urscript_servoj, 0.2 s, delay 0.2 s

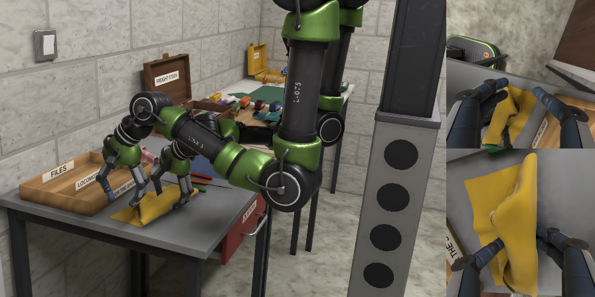R joints -45 -3 100 -40 -67 -122, 445 21 823, 16 -2 -99, -98 13 -16, 43, tips 0 -29 144, 12 31 146, -12 30 146. L joints -6 -7 119 -11 -73 -165, 472 203 897, 0 0 -100, 98 18 0, 40, tips 0 29 146, 12 -28 147, -12 -28 147. Torso joints 663. Base. Camera -102 1063 1381, 34 -88 -33, -93 -37 5
servoj([-0.7798, -0.0497, 1.7411, -0.7067, -1.1775, -2.1312]) # right
rq_move(169) # right
set_thumb([0.000, -0.029, 0.144]) # right
set_index([0.012, 0.031, 0.146]) # right
set_middle([-0.012, 0.030, 0.146]) # right
servoj([-0.0971, -0.1271, 2.0796, -0.1877, -1.2737, -2.8756]) # left
rq_move(174) # left
set_thumb([0.000, 0.029, 0.146]) # left
set_index([0.012, -0.028, 0.147]) # left
set_middle([-0.012, -0.028, 0.147]) # left
set_torso([0.663])
set_base([0.000, 0.000, 0.0000])

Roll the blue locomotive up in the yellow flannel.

servoj([-0.7250, -0.0133, 1.7447, -0.5652, -1.2300, -2.2455]) # right
rq_move(199) # right
set_thumb([0.000, -0.016, 0.141]) # right
set_index([0.012, 0.018, 0.144]) # right
set_middle([-0.012, 0.017, 0.143]) # right
servoj([-0.1442, -0.1915, 2.1263, -0.2261, -1.1998, -2.8377]) # left
rq_move(134) # left
set_thumb([0.000, 0.039, 0.146]) # left
set_index([0.012, -0.038, 0.147]) # left
set_middle([-0.012, -0.038, 0.147]) # left
set_base([0.000, 0.000, 0.0001])
